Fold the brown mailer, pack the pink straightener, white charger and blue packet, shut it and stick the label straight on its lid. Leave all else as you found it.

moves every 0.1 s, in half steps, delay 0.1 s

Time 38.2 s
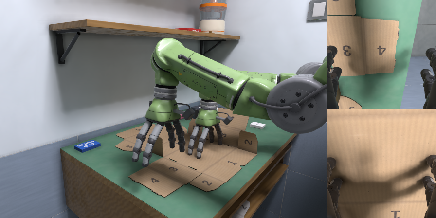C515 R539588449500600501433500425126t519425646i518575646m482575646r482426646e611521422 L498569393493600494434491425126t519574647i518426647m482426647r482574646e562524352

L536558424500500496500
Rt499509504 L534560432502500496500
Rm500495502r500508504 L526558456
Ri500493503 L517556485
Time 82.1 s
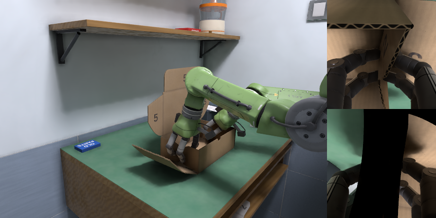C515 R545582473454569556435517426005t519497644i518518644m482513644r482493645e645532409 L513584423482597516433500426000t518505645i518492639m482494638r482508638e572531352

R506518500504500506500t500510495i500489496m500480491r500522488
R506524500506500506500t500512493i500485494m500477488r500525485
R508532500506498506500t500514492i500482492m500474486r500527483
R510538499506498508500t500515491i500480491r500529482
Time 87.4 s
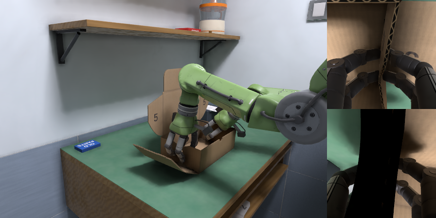C515 R545582473453568556436517425005t518497644i518518643m482513644r482493645e645532409 L512584422488599511433500425000t519507645i518492640m482494638r482508638e568529356

hold
L502504498
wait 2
R502508498502500504500
R504516498
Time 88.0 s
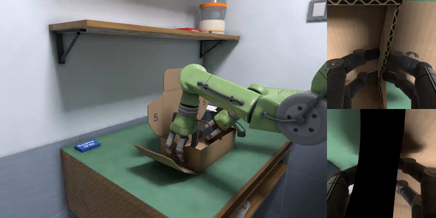C515 R545582473453568556436517425005t518497644i518518643m482513644r482493645e645532409 L513584422488599511433500425000t519506645i518491640m482494638r482508638e569530355

R506524496504500504500
R508532498
R510540497504500506500
R512546497
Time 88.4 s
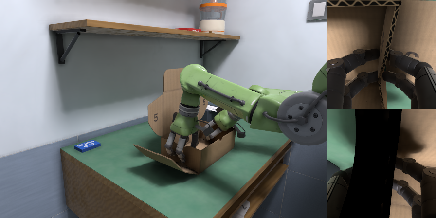C515 R545582473452568556435517426005t518497644i518518643m482513644r482493645e645532409 L513584422488599511433500425000t519506645i518491640m482494638r482508638e569530355

R514548497506500506500
hold
R514546499
hold
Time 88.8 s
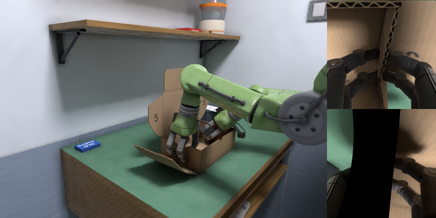C515 R545582473452568556436516425005t518496644i518517643m482513644r482492645e645532409 L513584422488599511433500425000t519506645i518491640m482494638r482508638e569530355

hold
R514548499t500508496i500494498m500486494r500518491
R514552499t500506497i500497499m500489495r500515493
Rt501504498i500499500m500491496r500513494
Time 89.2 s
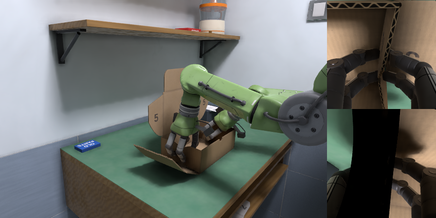C515 R545583473452568556436516425005t518496644i518517643m482513644r482492645e645532409 L513584421488599511433500425000t519506645i518491640m482494638r482508638e569530355

Rt501504498i500501500m500493497r500512495
Rt501503499i500502501m500494498r500511496
Ri500503501m500495499r500510496
Ri500503501m500496499
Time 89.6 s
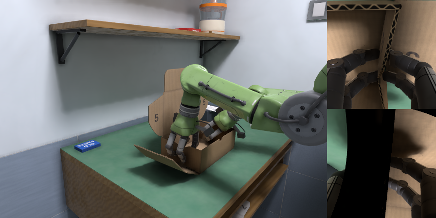C515 R545583473452569554436515425008t518494645i518518643m482512644r482491645e645532409 L513584421488599511433500425000t519506645i518491640m482494638r482508638e569530355

Rt500504499r500510496
Rt500503498r500509496
Ri500502500
Rm500497498
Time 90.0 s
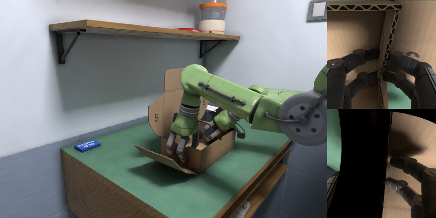C515 R545583472452569553435513425011t518493645i518520644m482512644r482491646e645532409 L513584421488599511433500425000t519506645i518491640m482494638r482508638e569530355

Rt500504499i500501501m500497499 Lt500499500
R514540503t500508496i500494498m500491496r500516493 L498500502i500503499m500504498r500496498
R510536501t500512494i500488496m500486493r500521489 L498498502t500500499i500499500m500501500r500500501
R508530500i500488496m500485493 L498496502t500500499m500499500r500501500
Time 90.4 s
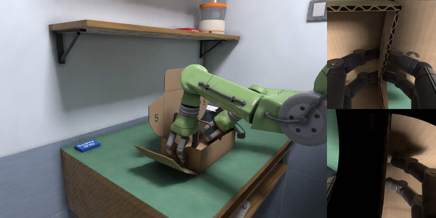C515 R544584472452570553435513425012t518493645i518521644m482512644r482491646e645532409 L513584421488599511434500425000t518507646i518491640m482494638r482508638e569530355

R504526498 L496490502t500501499i500498500m500498500r500501500
R504524498 L496476500500498498500t500502500i500498500m500498500r500502500
Ri500494498r500521490 L496458498498494496500t500503500i500497500m500497500r500503500
L496436494492494492500t500514501i500487504m500486505r500515505
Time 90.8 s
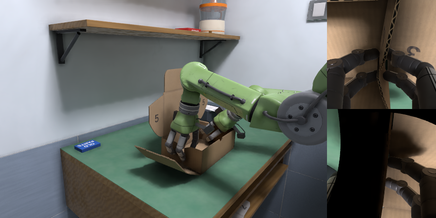C515 R544583472452569554437516424005t518495644i518515642m482512644r482492645e645532409 L513580422488599511434501425004t519509645i518489640m482491639r482511639e568529356

R506524502 L493414490487496487500t500521501i500479505m500477506r500523506
L487406483487498485500t500524501i500474505m500472506r500527506
L481408475489500485500t500520501i500477503m500476504r500523504
Re512508493 L465422456491500488500t500512500e464448508
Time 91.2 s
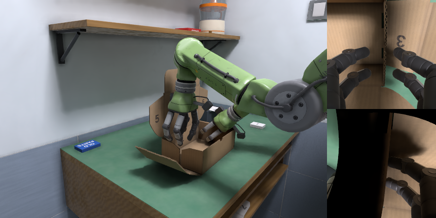C515 R544583472452569554437516424005t518495644i518516643m482512644r482492645e645532409 L511562418496600503436500423049t518531647i518467646m482468645r482534645e561522362

Re512510493 L446436435i500494501m500494501r500506501e471444486
Re514510493 L428462424500500496500i500499500m500499500r500500499e470450474
Re514510493 L414488425502500496500t500501500i500502500m500502500r500497500e462464474
L406506427504500496500e449480477
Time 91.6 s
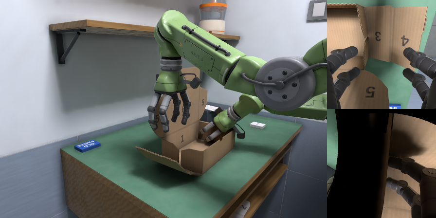C515 R544583472452569554437516424005t518495644i518516643m482512644r482492645e645533409 L502551407501600501436502423067t518540647i518457647m482458647r482543647e556514359

L402514429508500494500i500502500e443486479
L410528435510500491500r500499500
L423544442513500489500
L445564455519500487500
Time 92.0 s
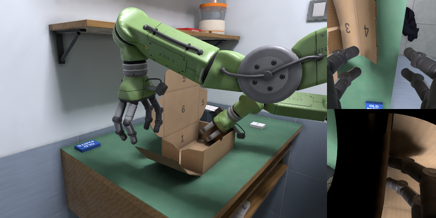C515 R544583472452569554437516424005t518495644i518516643m482512644r482492645e645534409 L482554392506600507436509423065t518540647i518459647m482459647r482541647e544510354

L468582470523500487500
L489590489525500489500
L504588506524500491500
L521566525516500495500
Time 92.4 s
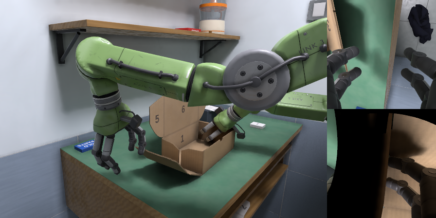C515 R544583472452569554437516424005t518495644i518516643m482512644r482492645e645534409 L474572386518595524438530427065t518540647i518459647m482459647r482541647e536513348

L537532544508500502500
L547504555
L547490559502500504500
L545480556502500504500
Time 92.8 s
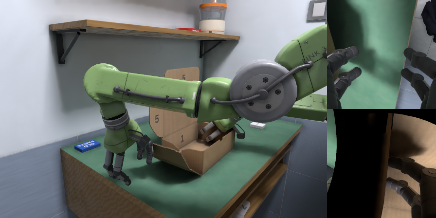C515 R544583472452569554437516424005t518495644i518516643m482512644r482492645e645534409 L480577393519594529439534429065t518540647i518459647m482460647r482541647e541517349

L541472550502500504500
L539468548502500504500
L539468550500500504500
L541474552500500506500m500499500
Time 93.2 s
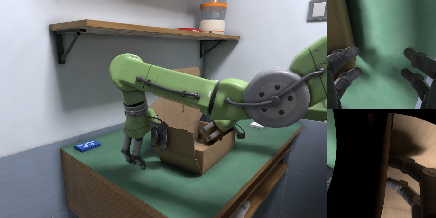C515 R544583472452569554437516424005t518495644i518516643m482512644r482492645e645534409 L489572404515594530438533429065t518540647i518459647m482460647r482541647e548520351

L543482552502500508500
L545492552503498512500
L543500554503498516500
L543510550503498516500
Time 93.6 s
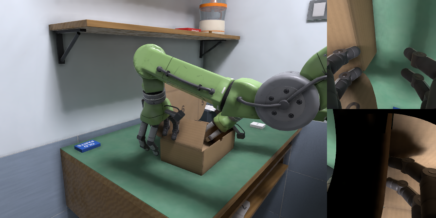C515 R544583472452569554437516424005t518495644i518516643m482512644r482492645e645534409 L498568415509595531436529429062t518540647i518462646m482460647r482541647e555522353

L547522547503500512500i500489502
L547532545501500510500i500479504m500496500
L540534542498498508500i500480503m500499500
L528524528500498506500i500488501
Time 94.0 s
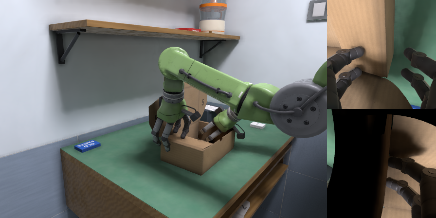C515 R544583472452569554437516424005t518495644i518516643m482512644r482492646e645534409 L507570424499595533434524429062t518540647i518462646m482460647r482541647e563525354

hold
Li500499500
Lt500495500i500504500m500506500r500493500
L502504502t500490499i500514499m500513499r500486499
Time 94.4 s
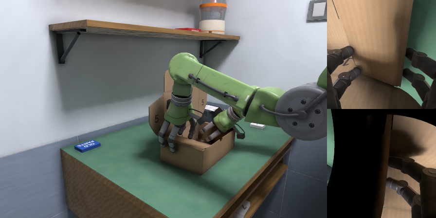C515 R544583472452569555437516424005t518495644i518516643m482512644r482492646e645534409 L510573428496594533434522429074t518541647i518451647m482459647r482542647e566526354

L502510498500498508500t500482497i500526497m500524495r500474495
L502518492503494520500t500474494i500537492m500532490r500463490
L501522486508492528500i500540491
L501524486510490530500i500540491m500518495
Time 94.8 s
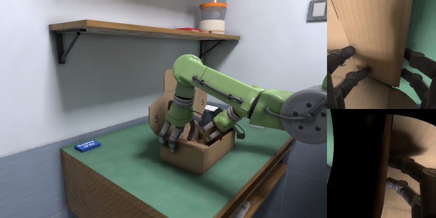C515 R544583472452569555437516424005t518495644i518516643m482512644r482492646e645534409 L510574427489594533434518427066t518535646i518454647m482476644r482537646e569528351

L506522494510490532500t500476493i500526491m500516495r500466488
L506520500510492532500t500479494i500515495m500511497
L504516504512494531500t500484497i500509498m500507499r500477492
L502518504512492531500t500492499i500500501m500501501r500485495
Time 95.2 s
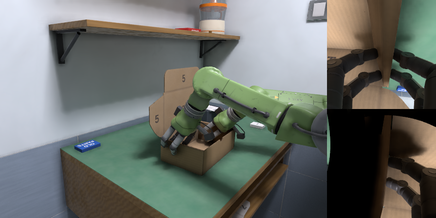C515 R544583472452569555437516424005t518495644i518516643m482512644r482492646e645534409 L507576424465586537436507424014t518518642i518488640m482494639r482518644e579532342

L498524506510494532500t500496501i500495503m500496503r500491498
L498530506508496534500t500499501i500493503m500493503r500496499
L498528506505500526500t500501501i500492503m500491503r500499500
L500520504t500502501i500493502m500492503r500502501
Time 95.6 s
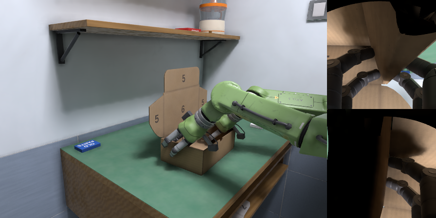C515 R544583472452568555436516425005t518495644i518516643m482512644r482492646e645534409 L507578424444572541439498421020t518518645i518482643m482490642r482518645e585534336

L500510502500500504500t500503501i500494502m500492503r500502501
Li500495501m500494502r500502501
Lt500502501i500496501m500495501r500502501
Lt500502500i500497500m500496500
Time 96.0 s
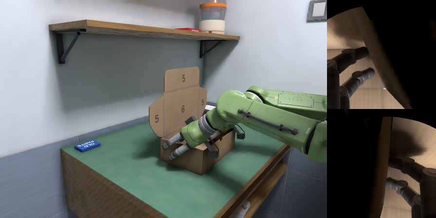C515 R544583472452568555436516425005t518495644i518516643m482512644r482492646e645534409 L507580425441569542439495421033t518522646i518472646m482480646r482522646e586534334

Li500497500r500501500
Lt500503500i500505500m500496500r500502500
Li500507501m500497501
Li500509501
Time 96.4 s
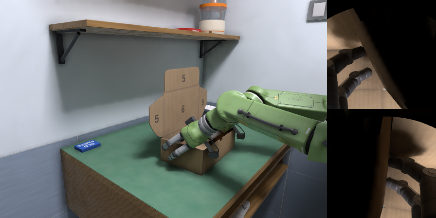C515 R544583472452568555436516425005t518495644i518516643m482512644r482492646e645534409 L507580425441569542439495421038t518524646i518470646m482476646r482524646e586534334

hold
Li500507500
Li500506499
hold
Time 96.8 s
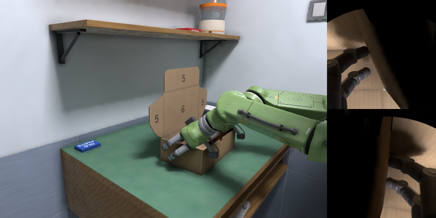C515 R544583472452568555436516425005t518495644i518516643m482512644r482492646e645534409 L507580425441569542439495421034t518525646i518475648m482475647r482525647e586534334

hold
L496502498t500496500i500504499m500506500r500495500
L494502496i500503499
L494502494t500496500i500502499m500506500r500495500
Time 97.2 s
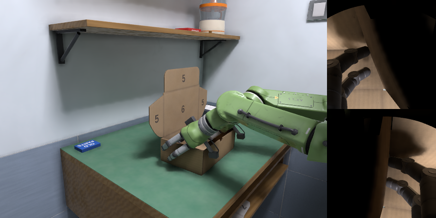C515 R544583472452568555436516425005t518495644i518516643m482512644r482492646e645534409 L507580425441569542439495421033t518524646i518475647m482475647r482524647e586534334

L494502494t500496500m500506500r500495500
L494502496t500496500i500502499m500506500r500495500
L494502496t500496500i500502499m500506500r500495500
Lt500496500i500502499m500501499r500495500
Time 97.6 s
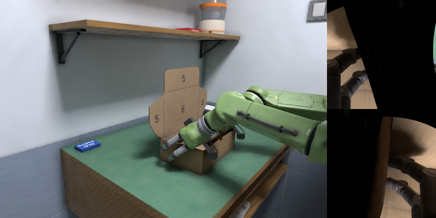C515 R544583472452568555436516425005t518495644i518516643m482512644r482492646e645534409 L506581423441569542439495421030t518519646i518473647m482482647r482518647e586534334

Lt500496500i500502499m500501499r500495500
Lt500496500i500502499r500495500
Lt500496501i500501500r500500499
Lt500496501i500501500r500501500
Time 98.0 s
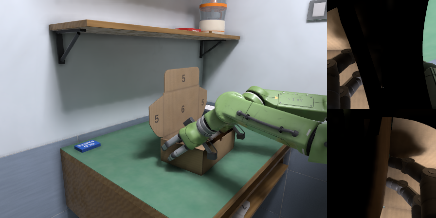C515 R544583472452568555436516425005t518495644i518516643m482512644r482492646e645534409 L505581423441569542439495421027t518514646i518471647m482481647r482514647e586534334

Lt500496501i500501500
Lt500496498i500507498m500507497r500494498
Lt500488494i500521494m500520492r500481492
Lt500480488i500533487m500532484r500470484
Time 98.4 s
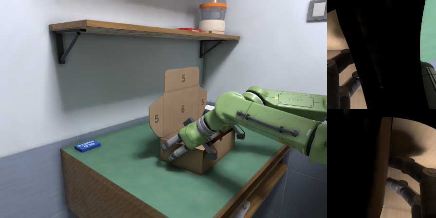C515 R544583472452568555436516425005t518495644i518516643m482512644r482492646e645534409 L505581423441569542439495421024t518511647i518471647m482482647r482513646e586534334

Lt500477487i500535485m500534482r500468481
Li500533486r500469482
Li500527489m500530484
Li500512496m500526486
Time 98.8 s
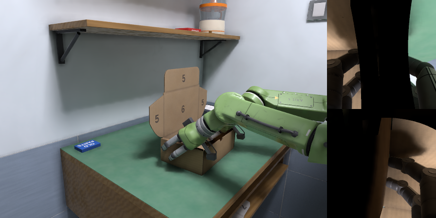C515 R544583472452568555436516425005t518495644i518516643m482512644r482492646e645534409 L505581423440568542439495421003t518507645i518487642m482489644r482508644e586534334

hold
hold
hold
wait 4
L502506502494500504500t500484491i500509497m500523488r500476486
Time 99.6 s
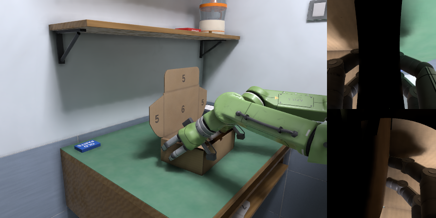C515 R544583472452568555436516425005t518495644i518516642m482512644r482492646e645534409 L505581422440569542439495421004t518506645i518487643m482489644r482508644e586534334

L502516498489500511500t500486492i500506498m500521490r500478488
L502524498490500509500t500488493i500505499m500519491r500480489
R508524504508502508500 L504534496496500504500m500518492r500481490
L504542494498500502500t501490494i500505499m500517492
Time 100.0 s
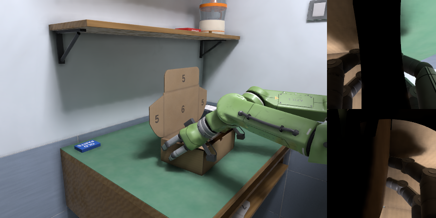C515 R544583472452568556436516425005t518495644i518516643m482513644r482493646e645534409 L505581422436567539439488422004t518505644i518485643m482489644r482508644e586534334

L506548492498500500500t501491496i500511496r500482491
L506550492r500483492
Lt500492496i500510496m500517493
hold
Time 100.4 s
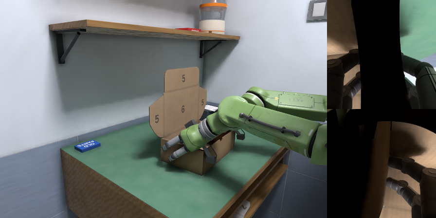C515 R544583472452568556436517425005t518495644i518516643m482513644r482492646e644534409 L505582422435566539439487422004t518505644i518485643m482489644r482509644e586534334

L503546490i500509497m500516493r500483492
hold
R506522504 L503542490r500482492
R504512502504500504500 L502524494t501490496i500510497
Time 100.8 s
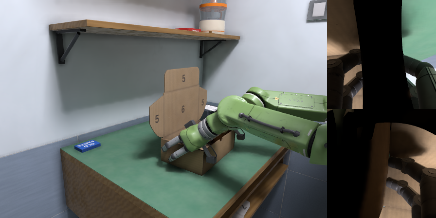C515 R544583472452567556436517425005t518495644i518516642m482513644r482492646e645534409 L505582423436566539439487422004t518506644i518485643m482489644r482509644e586535334

R504504498500498502500 L504506496500500500500
R517502487500500502500 L515504489502502502500
R535502476 L529504480
R546502467502502504500 L541504474500504502500
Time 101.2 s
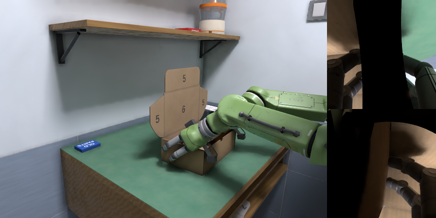C515 R545583471453568556435517426005t518495644i518516642m482512644r482492646e646535408 L505582422436566540439488422005t518506644i518485643m482489644r482509645e587535332

R550502465 L542504472
R546502467502502502500 L541506474500504500500
R542502470502502502500 L537506476500504500500i500511496m500518492r500482491
R542502472500502502500 L537506476500504500500
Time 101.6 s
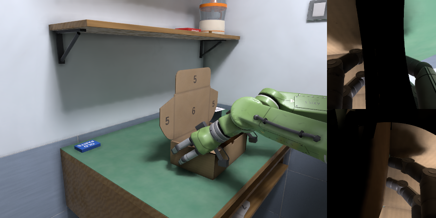C515 R555583464455568558433517428005t518495644i518516643m482512644r482492646e658535404 L514582416437566541436487424005t518505644i518485644m482488644r482509645e593534323

R544502469500502502500 L539506476500504500500
R544502469500502502500 L539506474500504500500
R542502472 L537506476
R527502480502500502500 L525506483500502500500
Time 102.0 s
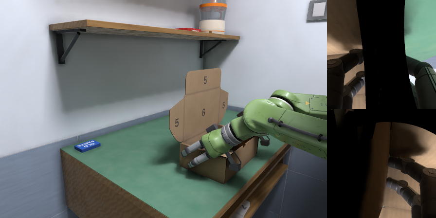C515 R563583459456568559431517429005t518495644i518516643m482512644r482492646e664534403 L520582412438566543435487426005t518505644i518485644m482488645r482509645e595533318

hold
R502502498
hold
L500504500
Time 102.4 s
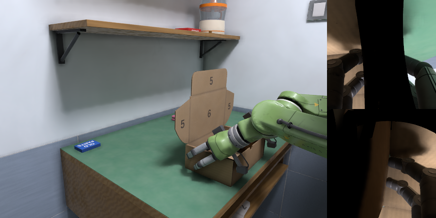C515 R566583456457568560431518430005t518495644i518516643m482512644r482492646e668533402 L523582410439566543434487426004t518505644i518485644m482488645r482509645e596532315

R500500500
Re506514498 Le502514498
Re508526498 Le502526496
Re508532498 Le502532496
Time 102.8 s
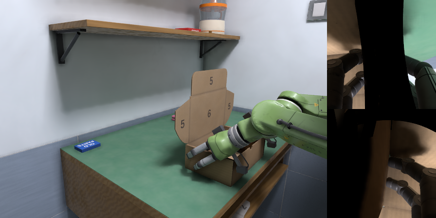C515 R566583456457568560431517430005t518495644i518516643m482512644r482492646e668534402 L523582410439566543434487426004t518505644i518485644m482489645r482509645e596533315

Re508530498 Le500532498
Re506530498 Le500532498
R500502500e506526498 Le500526498
Re506518498 L502506500e500518498
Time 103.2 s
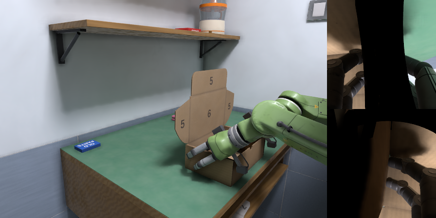C515 R566583456457568560431517430005t518495644i518516643m482512644r482492646e668541402 L523582410439566543434487426004t518505644i518485644m482489645r482509645e596540314

hold
hold
hold
B503500500
B511500500
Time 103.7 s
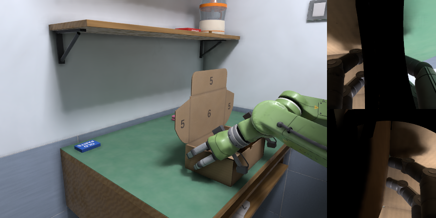C515 R566583456457568560431518430005t518495644i518516643m482512644r482492646e668543402 L523582410439566543434487426004t518505644i518485644m482489645r482509645e596542314

B524499499
Rt500508496i500496499m500487495r500517491 B537499499
Rt500505497i500500501m500491497r500514493 L492508508500500500500 B547499499
B553499499
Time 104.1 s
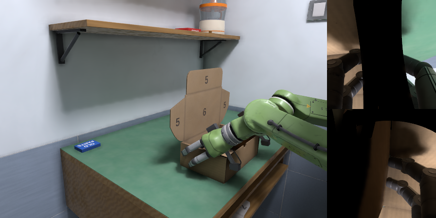C515 R561583462457567560431517430005t518495644i518516643m482513644r482492646e662544408 L518582416439566544434487426004t518505644i518485644m482489645r482509645e590542321

Rt500506497i500498499m500490496r500515492 B556498499
Rt500508496i500494498m500488495r500517491 B553499499
Rt500510496i500492497m500485494r500519490 B547499499
Rt500510495i500492497m500484493r500520489 B538499499
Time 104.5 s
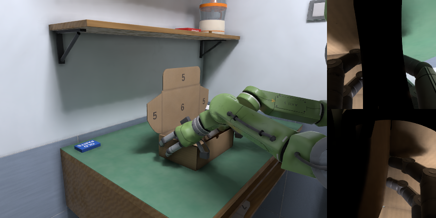C515 R543583479457568560431517430006t518495644i518517643m482513644r482492646e645543424 L500582433439566544434487426004t518505644i518485643m482489644r482509645e573542336

B527499499
Ri500492497 B513500500
hold
hold
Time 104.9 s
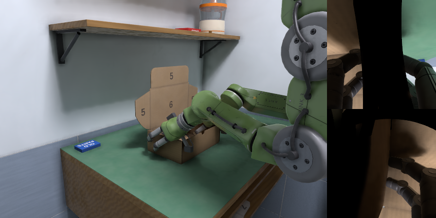C515 R534583488457568560430518430005t518495644i518516643m482512644r482492646e636543432 L492582441439566544434487426004t518505644i518485643m482489644r482509645e564542344

hold
hold
hold
R498502502500500500500t500506497i500495498m500490496r500513494 L498502502t499494497i501507497m501512495r501488495
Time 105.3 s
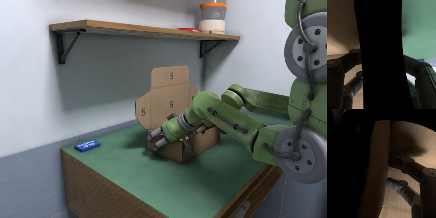C515 R535583487457568560430518430005t518495644i518516643m482513644r482492646e636544432 L492582441439566544434487426004t518505644i518485643m482489645r482509645e564542344

R498504500t500501500i500499500m500497500r500503499 L498504502t500499499i500502499m500503499r500497499
R500502500t500499500i500501500m500501500r500499500 L498502500t500501500i500499500m500499500r500501500
R502496500t500499500i500502500m500501500r500499500 L500496500500500500500t500501500i500499500m500499500r500501500
R502476500496500498500t500498500i500502500m500502500r500499500 L502478500498500496500t500502500i500498500m500498500r500502500
